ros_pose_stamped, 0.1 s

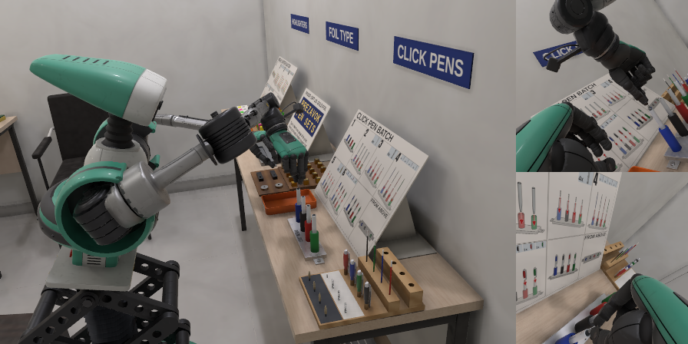R 540 32 946, 2 -5 -100, 42 -91 5, 0, tips 15 39 124, 16 55 126, 6 44 71, -10 41 63, -21 40 57. L 503 195 939, 44 -52 -74, -56 48 -67, 8, tips 15 -35 125, 21 -58 125, 4 -59 126, -12 -59 122, -28 -61 110. Base. Camera 301 -1034 1446, 11 91 -40, 98 -16 -8
right_pose: {position: {x: 0.5399, y: 0.0323, z: 0.9462}, orientation: {x: 0.976, y: 0.215, z: 0.003, w: 0.026}}
right_gripper: {position: 0.0000}
right_thumb: {thumb_x: 0.0149, thumb_y: 0.0392, thumb_z: 0.1242}
right_index: {index_x: 0.0161, index_y: 0.0550, index_z: 0.1259}
right_middle: {middle_x: 0.0063, middle_y: 0.0435, middle_z: 0.0708}
right_ring: {ring_x: -0.0098, ring_y: 0.0410, ring_z: 0.0630}
right_little: {little_x: -0.0215, little_y: 0.0401, little_z: 0.0568}
left_pose: {position: {x: 0.5027, y: 0.1952, z: 0.9391}, orientation: {x: -0.370, y: 0.855, z: -0.348, w: 0.106}}
left_gripper: {position: 0.0083}
left_thumb: {thumb_x: 0.0154, thumb_y: -0.0352, thumb_z: 0.1246}
left_index: {index_x: 0.0210, index_y: -0.0585, index_z: 0.1253}
left_middle: {middle_x: 0.0041, middle_y: -0.0586, middle_z: 0.1255}
left_ring: {ring_x: -0.0125, ring_y: -0.0591, ring_z: 0.1218}
left_little: {little_x: -0.0276, little_y: -0.0609, little_z: 0.1095}
base: {forward: 0.0000, left: 0.0000, turn_left: 0.000}

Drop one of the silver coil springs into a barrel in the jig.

right_pose: {position: {x: 0.5382, y: 0.0326, z: 0.9428}, orientation: {x: 0.976, y: 0.215, z: 0.003, w: 0.027}}
right_thumb: {thumb_x: 0.0152, thumb_y: 0.0427, thumb_z: 0.1231}
right_index: {index_x: 0.0167, index_y: 0.0524, index_z: 0.1257}
right_middle: {middle_x: 0.0063, middle_y: 0.0435, middle_z: 0.0707}
right_ring: {ring_x: -0.0099, ring_y: 0.0411, ring_z: 0.0630}
right_little: {little_x: -0.0212, little_y: 0.0401, little_z: 0.0566}
left_pose: {position: {x: 0.5026, y: 0.1951, z: 0.9392}, orientation: {x: -0.370, y: 0.855, z: -0.348, w: 0.106}}
left_thumb: {thumb_x: 0.0153, thumb_y: -0.0348, thumb_z: 0.1246}
left_index: {index_x: 0.0210, index_y: -0.0580, index_z: 0.1259}
left_middle: {middle_x: 0.0041, middle_y: -0.0589, middle_z: 0.1255}
left_ring: {ring_x: -0.0125, ring_y: -0.0590, ring_z: 0.1218}
base: {forward: 0.0001, left: 0.0000, turn_left: 0.000}
